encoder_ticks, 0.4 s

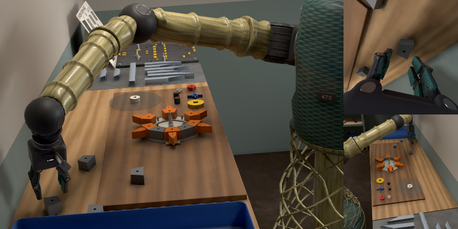R joints 111 30 46 57 -71 -91 -43, 928 -445 69, -19 -32 -93, 86 -51 0, 52. Torso joints 552. Camera 1712 524 704, -75 -55 -36, -57 82 -6
3310,2393,2575,2697,1237,1016,1563,52,552

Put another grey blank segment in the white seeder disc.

3297,2387,2571,2692,1238,1031,1559,52,552
